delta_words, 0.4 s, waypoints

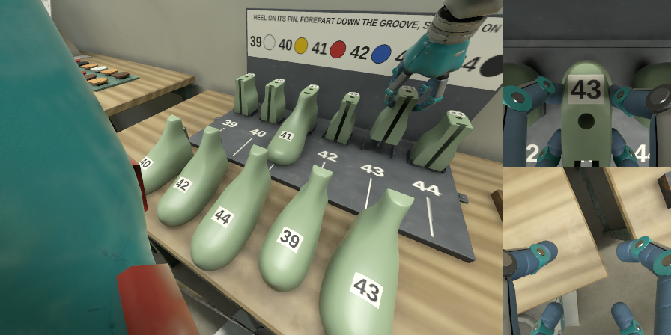R 443 87 -142, 25 95 19, -14 23 -96, 65, tips 0 -40 123, 39 0 123, 0 39 123, -39 0 123. L 338 161 397, 19 94 30, 95 -25 20, 43, tips 0 27 122, 28 0 122, 0 -29 122, -28 0 122. Base. Head 51 43. Camera 312, 0 68 73, 100 0 0

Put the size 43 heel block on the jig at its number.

R right 0 tipnear 1 open 1t500500500i500500500m500500500r500500500 L down 8 tipaway 0 close 15t500473485i461500475m500539476r538500476 B501500500 E497500
